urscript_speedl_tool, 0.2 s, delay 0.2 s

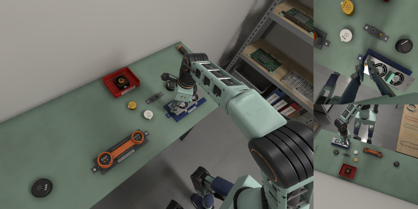R 185 666 407, 0 100 0, 12 0 99, 13. Base. Camera 722, 13 84 52, 99 -15 0

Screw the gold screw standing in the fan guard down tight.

speedl(in_tool([-0.002, 0.007, -0.003, 0.00, -0.01, 2.23]), a=5)
rq_move(255)
set_base([0.000, 0.000, 0.00])
